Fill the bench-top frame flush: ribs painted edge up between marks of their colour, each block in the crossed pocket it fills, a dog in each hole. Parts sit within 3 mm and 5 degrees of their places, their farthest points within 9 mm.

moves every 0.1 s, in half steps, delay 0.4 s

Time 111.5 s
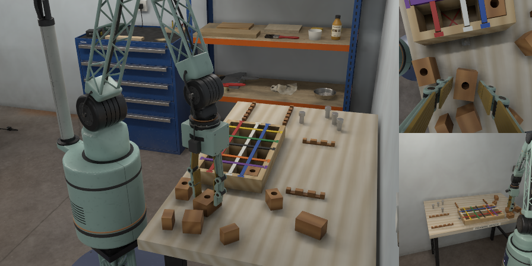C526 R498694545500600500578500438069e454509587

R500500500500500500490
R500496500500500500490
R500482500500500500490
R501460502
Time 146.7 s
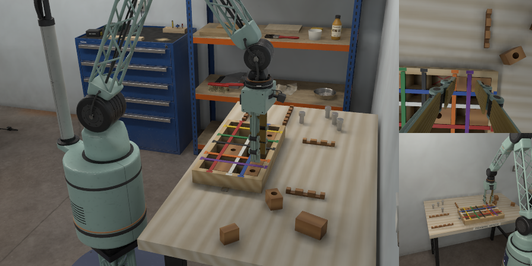C526 R543682588501600500454500411053e469509614

R517502409496568501500
R516502414496558499500
R516510420497548499500
R513518434497532499500
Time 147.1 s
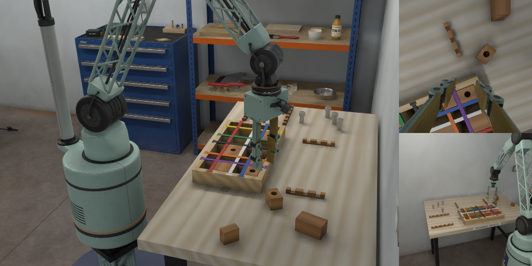C526 R546682570500600501419501442053e471512605

R510526445496516499500
R507526466496506499500
R503522484
R501514496
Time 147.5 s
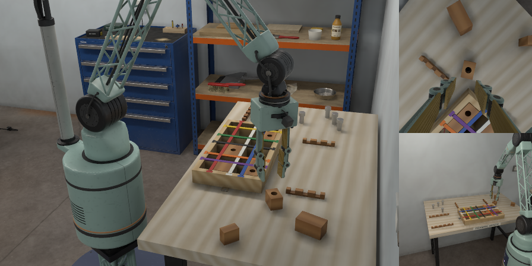C526 R550683553500600502403501478053e475516595

hold
R499500503
hold
hold
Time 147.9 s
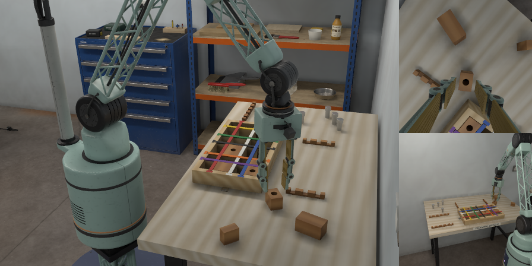C526 R551688547500600501402500483053e479519589

hold
R499508498
R499518498
R499526498
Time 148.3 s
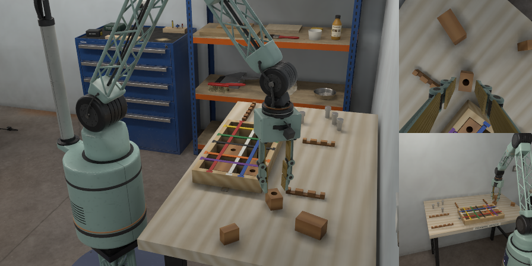C526 R551688547500600500402500482053e479519590

R500526500
R500520500
R500514500
R500506500
hold
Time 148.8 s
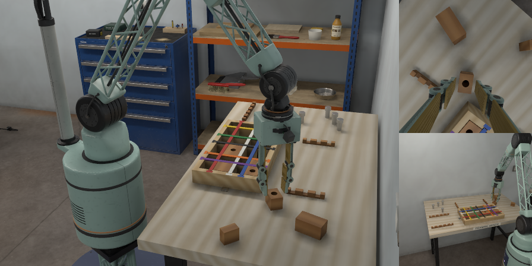C526 R551691547500600500402500482053e481521589

R500500500
hold
R500500500500500500460
R500502500500500500460
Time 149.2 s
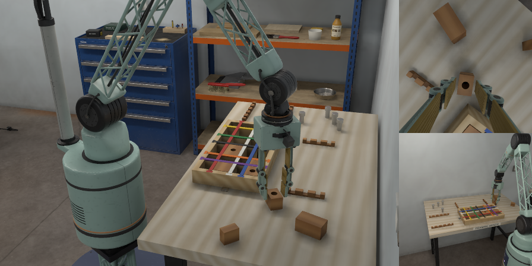C526 R551694547500600500402500482053e482522588

R500502500500500500460
R500502500500500500460
R500500500500500500490
R500500500500500500490
R500498500500500500490
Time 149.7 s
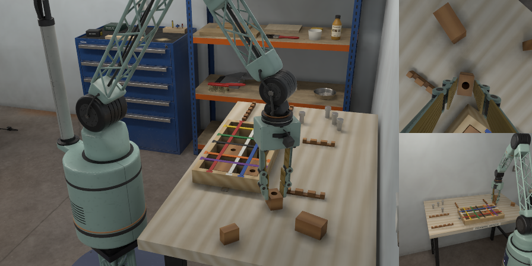C526 R551695547500600500402500482038e482522587

R500484500
R500464500
R499438504
R499424515501498502500
R496422544501490502500
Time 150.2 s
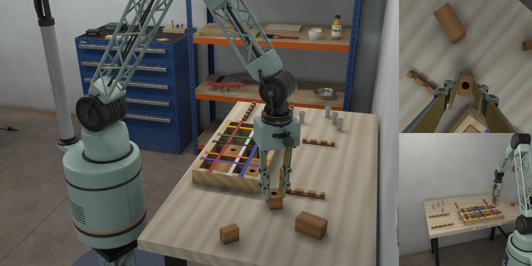C526 R551694547500600500402500482038e482522587

R495438576501484502500
R492462605500478500500
R492482622501472502500
R490496629503468501500
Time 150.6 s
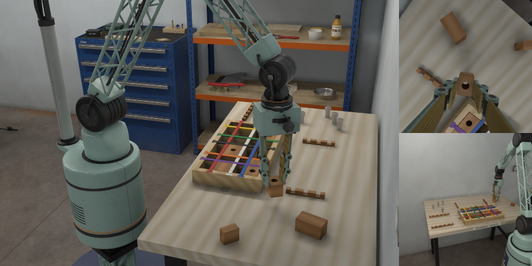C526 R550681549501600500402500481038e476517592

R490500629505464502500
R490500629504462501500
R490500629506462500500
R490500629505460502500
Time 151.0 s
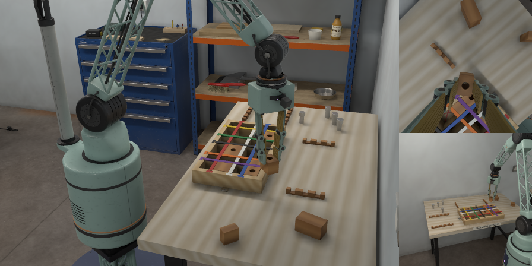C526 R549674571500600498407499464038e469510605

R490500629505460502500
R491502630505460502500
R488500629506460500500
R490502629506460500500
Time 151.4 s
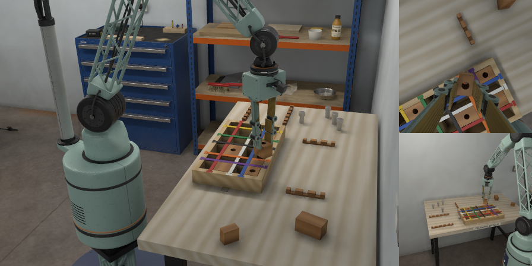C526 R547674597501600497419499441038e466507618

R490502629507464502500
R491502630507466502500
R490502629507470502500
R491502624506474500500
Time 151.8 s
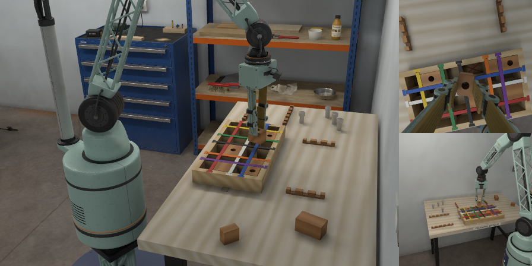C526 R545674623501600497439498421038e463505629

R494506615505480502500
R493514596505488502500
R494522574
R497522546
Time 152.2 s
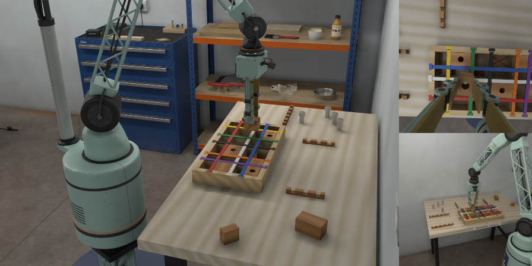C526 R544674649501600497459498409038e462505640

R500520523
R501514508
hold
hold
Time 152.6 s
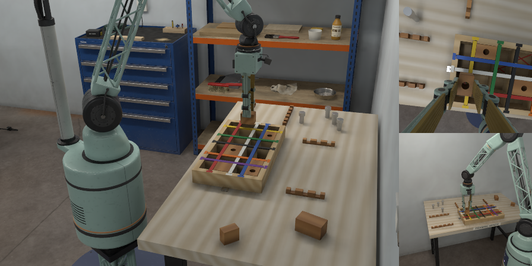C526 R542677668500600498466498406038e464506649

hold
R500502500
R500504500
R500506500501500497500
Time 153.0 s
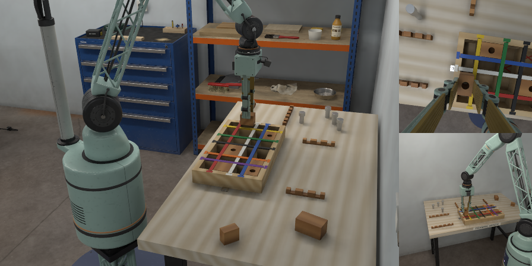C526 R542679669500600500466500406038e466507650

R500508500
R500510500
R500512500
R502512499
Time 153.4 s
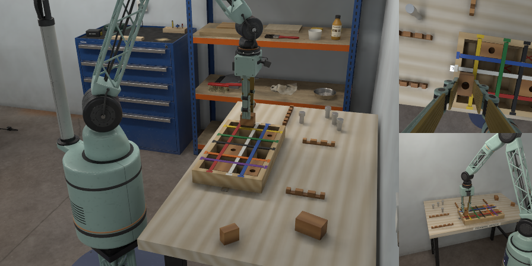C526 R542680669500600500466500406038e466507650

R502510499
R500510500
R498512501
R500512500
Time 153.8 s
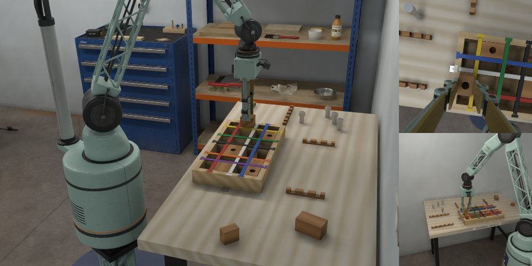C526 R542682669501600500466501406038e467507650

R500512500
R500512500
R500512500
R500512500
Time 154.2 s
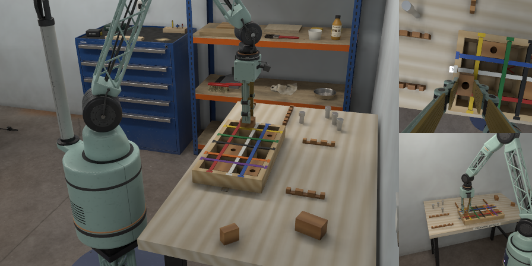C526 R542684669501600500466501406038e469508651

R500510500
R500512500
R500510500
R500510500
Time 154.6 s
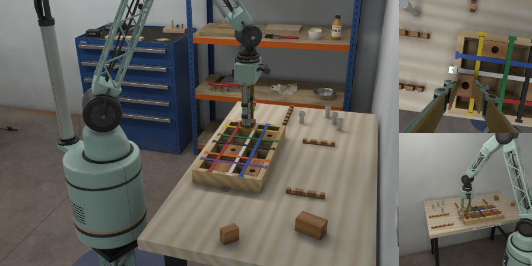C526 R543687669501600500466501406038e471509651

R500506500
hold
hold
R500502500500500500521
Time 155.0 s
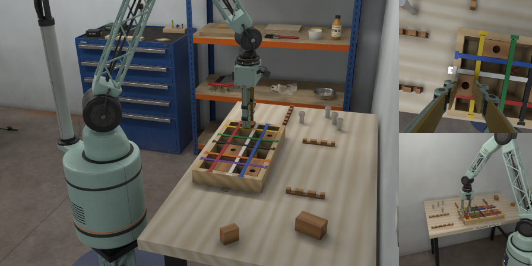C526 R543689669501600500466501406038e473510652

hold
hold
hold
hold
hold
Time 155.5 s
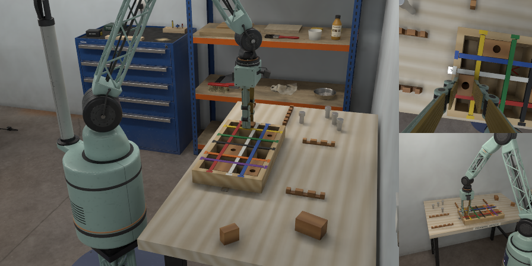C526 R543690669501600500466500406038e474511652

R500492500
R500474500
R502462487
R506460464500502500500
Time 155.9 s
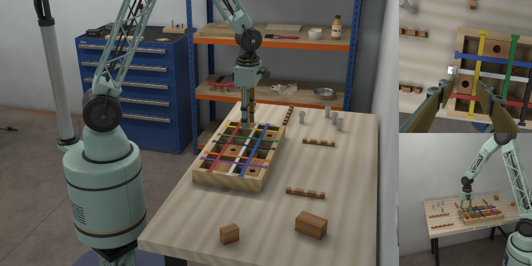C526 R543690669501600500466500406059e474511652

R513472434
R519486404501504502500
R525498383500506500500
R527502374498508501500
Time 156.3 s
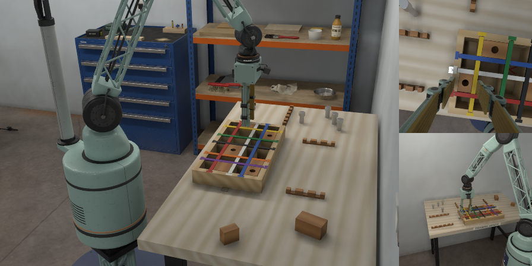C526 R543685669501600500466500406059e470509651

R525500372496508499500
R526500370496508499500
R524500371496508499500
R524502371494508500500
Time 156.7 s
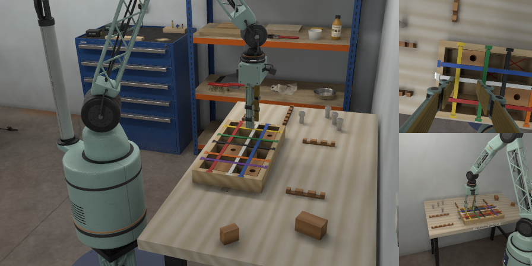C526 R546682651500600502463502407059e469508641

R524502371494508500500
R526502370494510500500
R526500370494510500500
R527502372494510500500
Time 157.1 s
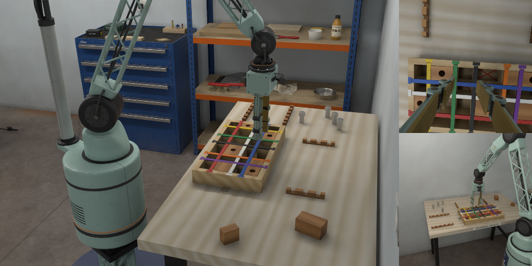C526 R551681625500600503458503409059e472509629

R524500371494508500500
R524502371496510499500
R526502370495510498500
R526502370493508498500
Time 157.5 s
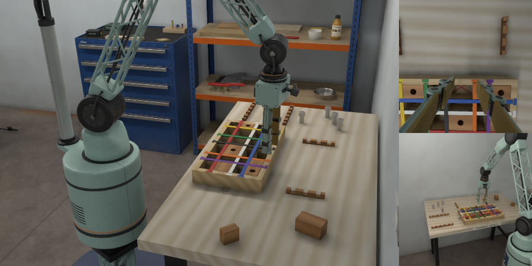C526 R556682598500600503452502412059e477512616

R527502372494508500500
R525502372496508499500
R526502370496508499500
R526502370496508499500
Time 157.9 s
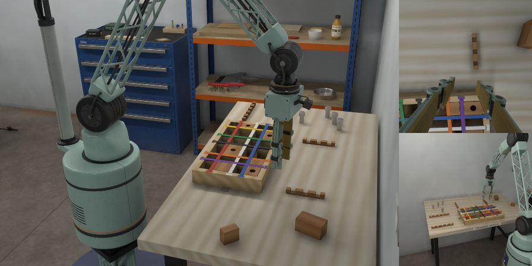C526 R561682572500600503446502416059e481517603

R527502374494506500500
R524506377493506498500
R522512393495504498500
R518522413
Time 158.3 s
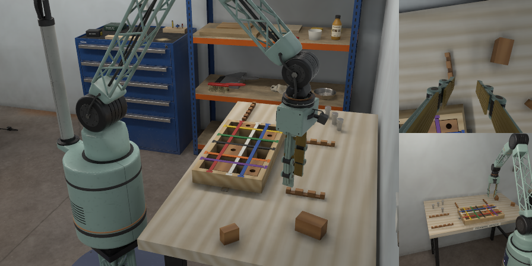C526 R566682545500600502442502419059e485523589

R514530442
R506530470
R504520488
R501510497
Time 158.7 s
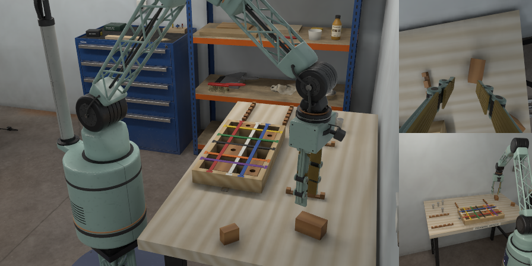C526 R570682521500600502439501421059e490532575

hold
hold
hold
R500508500
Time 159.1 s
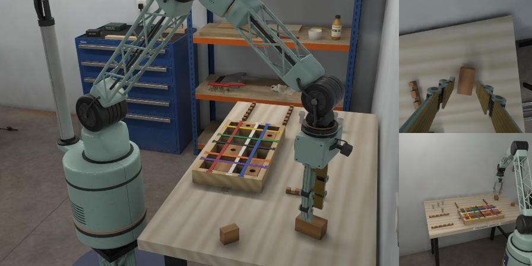C526 R572688513500600501439501421059e493537569

R500518500500502500500
R499526498
R499528498
R500520500
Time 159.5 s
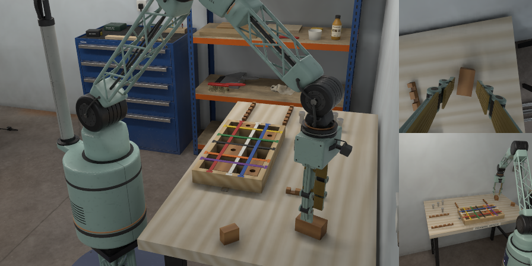C526 R572688513500600500439500421059e493537570

R501514502
hold
hold
hold
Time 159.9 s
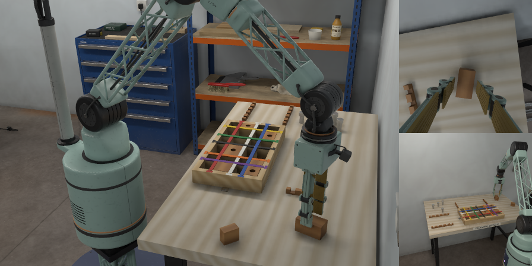C526 R572692512500600500438500422059e495539568

R500500500500500500460
R500502500500500500460
R499502498500500500460
R500502500500500500460
R500502500500500500490
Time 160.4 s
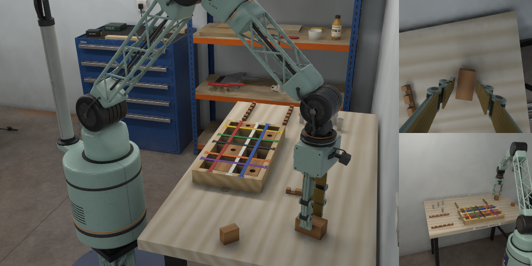C526 R572694513500600500438500422059e495539568

R500498500500500500490
R500484500500500500490
R500462500
R498434507
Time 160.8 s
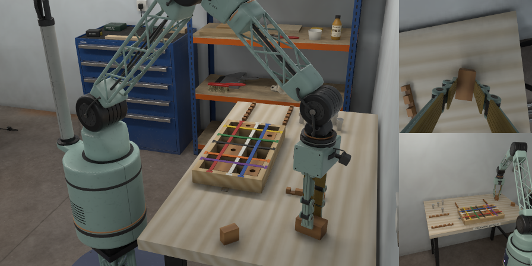C526 R572694512500600500438500422044e495539568

R495420517500504500500
R488422549501516502500
R480438581501528502500
R473464609501538502500
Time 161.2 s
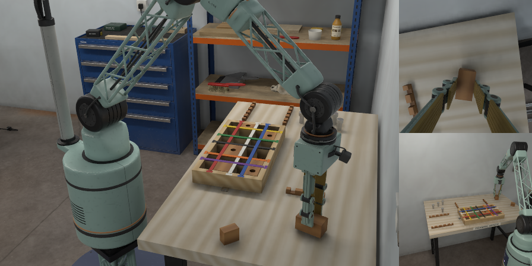C526 R572691512500600500438500422044e494538569

R471484621501546502500
R468496626503554501500
R469498628503558503500
R467500628505560502500
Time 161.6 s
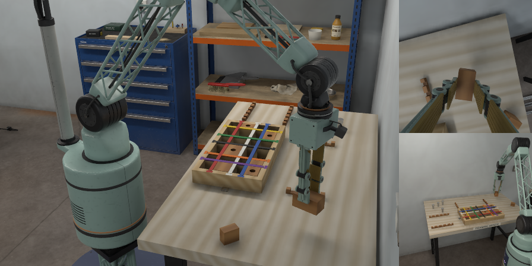C526 R570676522501600500430500429044e487528578

R469502628505562502500
R468500626504562501500
R467500628504560501500
R469500628504554501500
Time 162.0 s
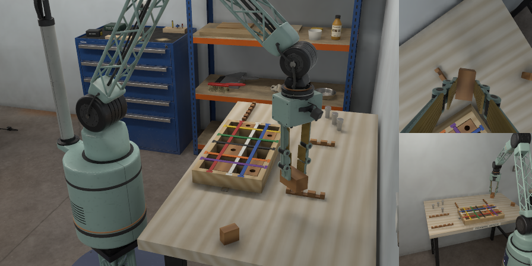C526 R563674547501600498409500459044e480518594

R471500627504550501500
R471502621507542502500
R472504612507532502500
R476512593507518502500
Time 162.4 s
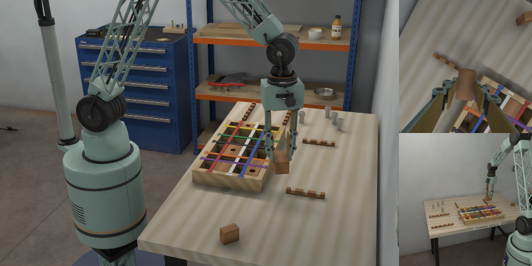C526 R557674573501600498400501501044e473512607

R482518574505508502500
R489522546
R496522525
hold
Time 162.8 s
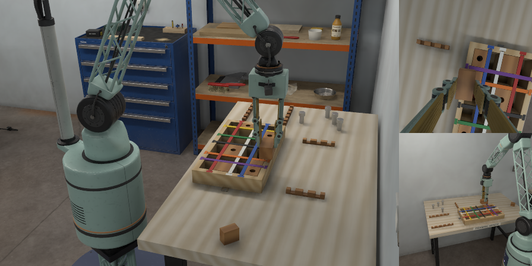C526 R551675598501600498405501531044e468508619

R501506502
hold
hold
hold
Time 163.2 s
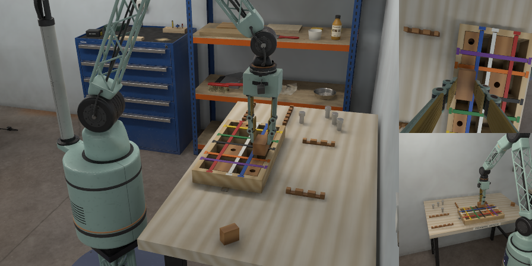C526 R548679609500600499406500535044e469508623

hold
R500502500
R500506500
R500510500
R500510500499500498500
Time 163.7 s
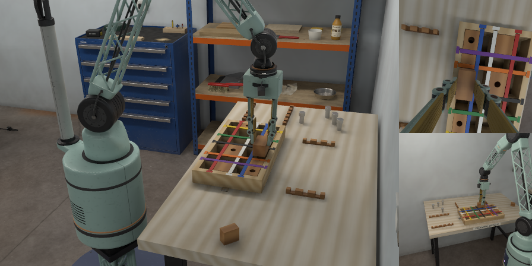C526 R548679609500600500406500535044e470508623

R500510500
R500510500
R500512500
R500512500
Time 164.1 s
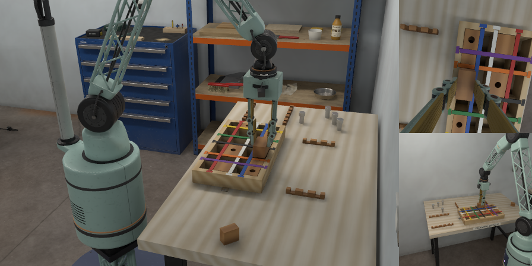C526 R548681609500600500406500535044e470509623

R500510500
R500510500
R500510500
R500512500
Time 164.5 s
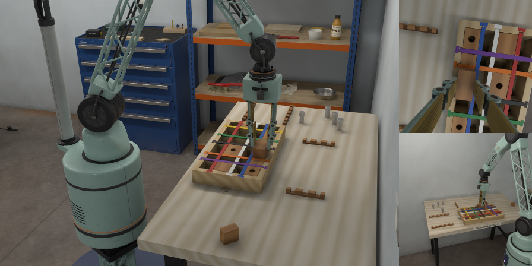C526 R548683609500600500406500535044e472509622

R500510500
R500510500
R500510500
R500512500
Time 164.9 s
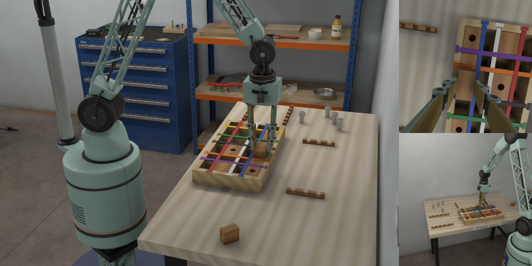C526 R548686609501600500406501535044e473510622

R500512500
R500512500
hold
hold
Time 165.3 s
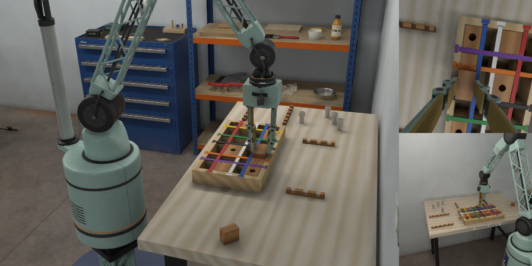C526 R548688609501600500406501535044e475511622

hold
R500502500500500500515
hold
hold
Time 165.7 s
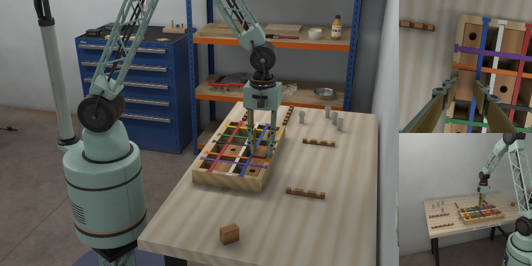C526 R548690609500600500406500535044e477512622

hold
hold
hold
R500490500
R499474498
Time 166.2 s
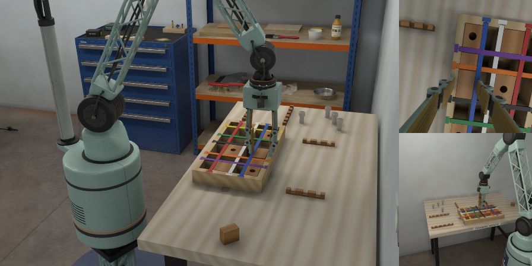C526 R548690609500600500406500534059e477512622

R495460487500504500500
R487462464500508500500
R477474434500512500500
R468486403500518500500
R463498384501524502500
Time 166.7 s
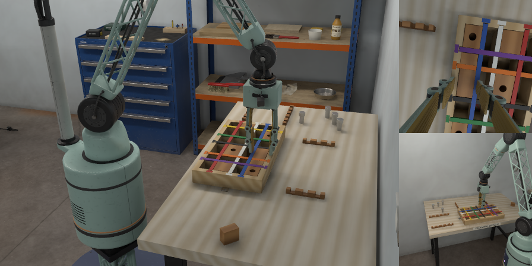C526 R548688609500600500406500534059e475511622

R458502375499526503500
R457502371496530501500
R455500374496532501500
R457500371496534501500
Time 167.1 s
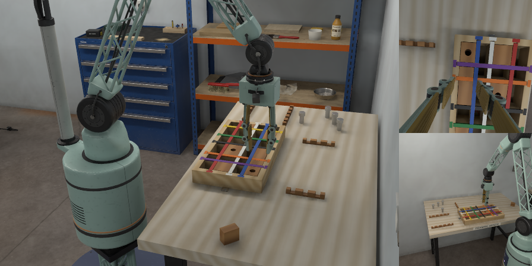C526 R544682597501600500409501542059e468508617

R457500373494534502500
R457502371495534504500
R457502373495532504500
R458502370494530502500
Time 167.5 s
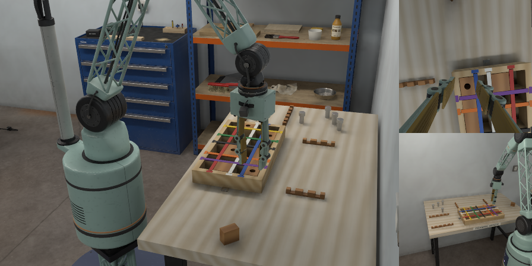C526 R535682571501600502420500560059e464509604

R455500374494528502500
R457502373494526502500
R460504376495524504500
R465510394495518504500
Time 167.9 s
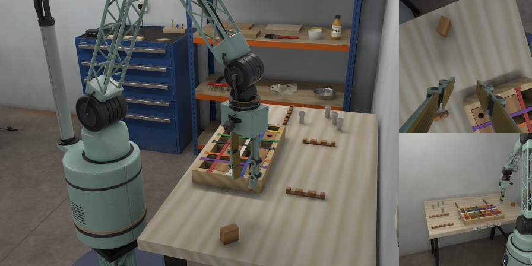C526 R526682545501600503437499577059e461511591

R471522413494510502500
R479528442494506502500
R489530470494502502500
R498522488
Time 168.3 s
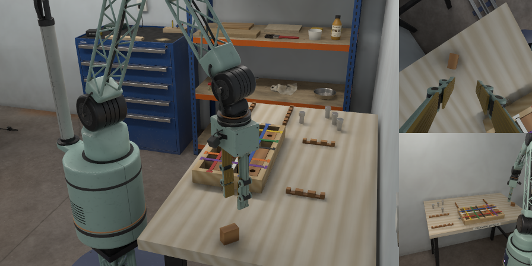C526 R517682519501600503452498588059e458514578

hold
hold
hold
hold
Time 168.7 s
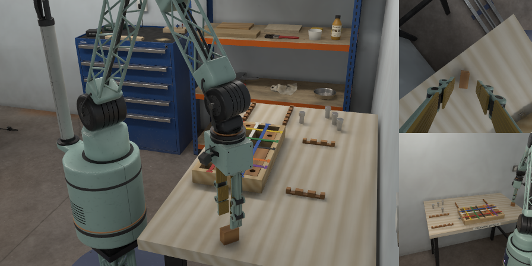C526 R513687506501600502457498590059e459518569

R502510499500500500482
R500520500
R499528498
R499526498
